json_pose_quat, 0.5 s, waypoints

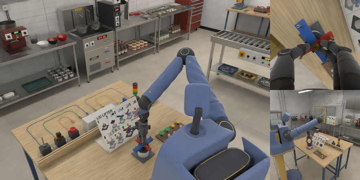R 531 -33 135, 3 -2 -100, 91 -42 3, 31, tips 0 -27 176, 15 26 178, -15 26 178. Base. Camera -508 672 1372, 72 -44 -53, -53 -85 -1
{"arm": {"position": [0.531, -0.033, 0.135], "rotation": [0.014, 0.841, 0.541, 0.007], "gripper": 0.031, "thumb": [0.000, -0.027, 0.176], "index": [0.015, 0.026, 0.178], "middle": [-0.015, 0.026, 0.178]}, "base": [0.000, 0.000, 0.000]}

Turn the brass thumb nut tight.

{"arm": {"position": [0.531, -0.033, 0.136], "rotation": [0.014, 0.842, 0.539, 0.007], "gripper": 0.018, "thumb": [0.000, -0.025, 0.177], "index": [0.015, 0.017, 0.178], "middle": [-0.015, 0.017, 0.178]}}
